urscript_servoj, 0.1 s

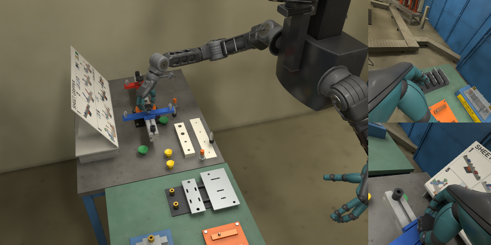R joints 36 48 -29 89 59 -65 -4, 625 -341 178, 0 1 -100, 92 38 0, 34, tips 15 22 124, 24 71 125, 6 71 125, -10 43 56. L joints -21 37 74 135 66 -96 76, 327 542 403, 64 -45 -62, -40 -89 24, 96, tips 15 12 123, 21 -106 124, 4 -106 125, -13 -107 122. Torso joints 408. Base. Camera 908 959 1202, -26 -71 -65, -93 36 -3
servoj([0.6336, 0.8431, -0.5078, 1.5499, 1.0345, -1.1379, -0.0738]) # right
rq_move(166) # right
set_thumb([0.015, 0.022, 0.124]) # right
set_index([0.024, 0.071, 0.125]) # right
set_middle([0.006, 0.071, 0.125]) # right
set_ring([-0.010, 0.043, 0.056]) # right
servoj([-0.3738, 0.6403, 1.2913, 2.3526, 1.1582, -1.6834, 1.3224]) # left
rq_move(0) # left
set_thumb([0.015, 0.012, 0.123]) # left
set_index([0.021, -0.106, 0.124]) # left
set_middle([0.004, -0.106, 0.125]) # left
set_ring([-0.013, -0.107, 0.122]) # left
set_torso([0.408])
set_base([0.000, 0.000, 0.0000])

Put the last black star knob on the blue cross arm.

servoj([0.6110, 0.8316, -0.5156, 1.6232, 0.8169, -1.1772, 0.2699]) # right
rq_move(205) # right
set_thumb([0.017, 0.047, 0.117]) # right
set_index([0.023, 0.059, 0.122]) # right
set_middle([0.006, 0.059, 0.121]) # right
set_ring([-0.011, 0.043, 0.056]) # right
servoj([-0.3736, 0.6411, 1.2919, 2.3524, 1.1588, -1.6843, 1.3228]) # left
set_base([0.000, 0.000, 0.0001])
